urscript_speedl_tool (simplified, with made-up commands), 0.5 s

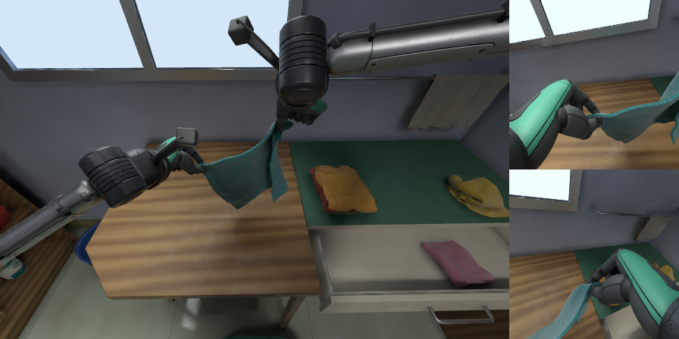R 58 238 383, -24 93 29, 62 -8 78, 0, tips 10 41 124, 17 52 126, 6 45 63, -10 43 56, -22 42 51. L -124 330 345, 40 85 33, 33 20 -92, 0, tips 15 -39 123, 17 -51 124, 6 -45 63, -10 -43 56, -22 -42 51. Base. Head 0 41. Camera 1375, 0 70 71, 100 0 0

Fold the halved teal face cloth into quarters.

right: speedl(in_tool([-0.036, -0.025, 0.017, 0.10, -0.07, -0.56]), a=5)
right: rq_move(255)
right: set_thumb([0.000, 0.000, 0.000])
right: set_index([0.000, 0.000, 0.000])
right: set_middle([0.000, 0.000, 0.000])
right: set_ring([0.000, 0.000, 0.000])
right: set_little([0.000, 0.000, 0.000])
left: speedl(in_tool([-0.019, -0.009, -0.046, -0.12, -0.18, 0.25]), a=5)
left: rq_move(255)
left: set_thumb([0.000, -0.003, -0.001])
left: set_index([0.000, 0.000, 0.000])
left: set_middle([0.000, 0.000, 0.000])
left: set_ring([0.000, 0.000, 0.000])
left: set_little([0.000, 0.000, 0.000])
set_base([0.000, 0.000, 0.000])
set_head([0.00, 0.00])
